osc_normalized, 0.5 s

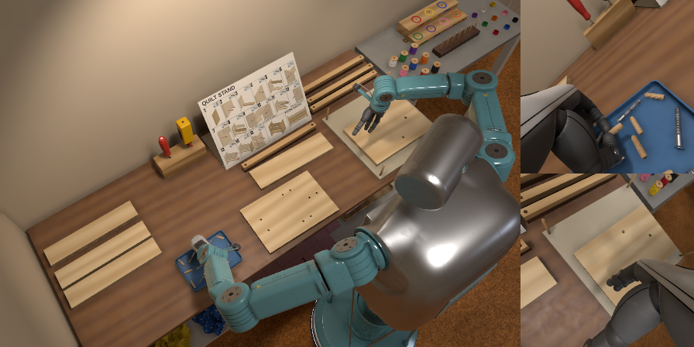R 460 -210 1011, -6 58 -81, 16 -80 -59, 96, tips 15 -12 123, 21 104 125, 4 107 125. L 446 479 851, 0 0 -100, -99 -11 0, 0, tips 18 -37 105, 19 -54 108, 7 -45 63. Base. Camera -170 630 2397, 43 -27 -86, -57 -82 -2

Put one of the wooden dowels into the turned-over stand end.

[0.000, 0.000, 0.000, 0.000, 0.000, 0.000, -0.99, 0.000, 0.000, 0.000, 0.000, 0.000, 0.000, 0.000, 0.000, 0.000, 0.006, -0.200, 0.036, 0.270, -0.090, -0.191, 1.00, 0.000, 0.000, 0.000, 0.000, 0.000, 0.000, 0.000, 0.000, 0.000, 0.000, 0.000, 0.000]
